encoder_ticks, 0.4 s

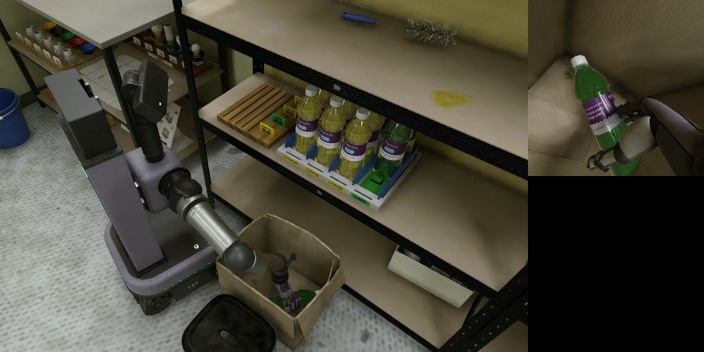R joints 73 87 52 98 56 44 -51, 278 -443 101, 4 36 -93, -9 -93 -36, 76, tips 13 -5 104, 18 84 105, 3 84 105, -10 84 102. Torso joints 196. Base. Camera -167 -947 1521, 39 55 -74, 82 -58 0
2877,3038,2639,3160,2685,2550,1473,76,13,-5,104,18,84,105,3,84,105,-10,84,102,196,0,0,2048

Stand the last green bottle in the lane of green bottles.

2883,2996,2639,3205,2660,2587,1554,75,13,-5,104,18,84,105,3,82,106,-10,84,102,196,0,0,2048
